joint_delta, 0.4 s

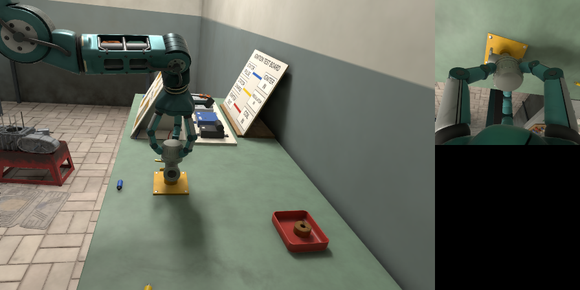R joints -6 28 65 32 -80 111, 545 90 904, -4 -10 -99, -29 -95 11, 47, tips 0 -31 151, 28 16 151, -27 16 151. Torso joints 812. Base. Camera 465 -606 1234, 25 88 -41, 97 -23 10

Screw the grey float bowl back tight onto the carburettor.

R491483536461555631485t500527487i466480480m533480479
